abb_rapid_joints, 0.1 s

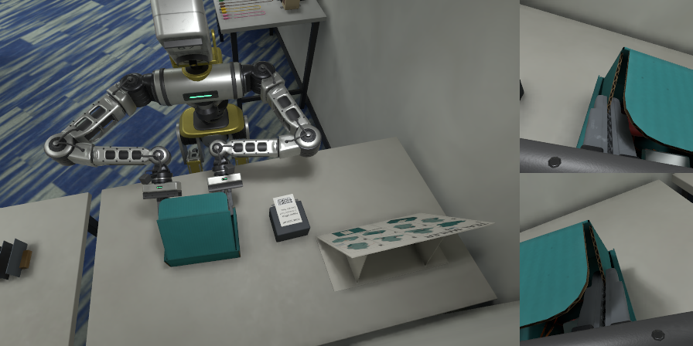R joints 83 49 -100 134 14 -86 100, 476 -159 148, 88 -4 -48, -8 -100 -5, 2. L joints 81 25 -98 124 17 -98 104, 476 51 149, 88 4 -48, 7 -100 5, 2. Torso joints 418. Base. Camera 863 99 979, -53 7 -84, 14 99 0
T_ROB_R: MoveAbsJ [82.7,48.8,-100.2,134.1,13.7,-85.9,99.8], vmax, fine, tool0;
T_ROB_R: g_MoveTo 1.7;
T_ROB_L: MoveAbsJ [81.4,24.8,-97.7,123.8,17.0,-98.5,103.5], vmax, fine, tool0;
T_ROB_L: g_MoveTo 1.7;
Set_torso [418.2];
Set_base [0.0,0.0,0.0];

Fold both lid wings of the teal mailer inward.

T_ROB_R: MoveAbsJ [76.7,48.1,-105.3,132.9,-4.5,-87.1,104.2], vmax, fine, tool0;
T_ROB_R: g_MoveTo 0.4;
T_ROB_L: MoveAbsJ [78.3,23.8,-105.0,123.0,2.5,-99.6,107.6], vmax, fine, tool0;
T_ROB_L: g_MoveTo 0.4;
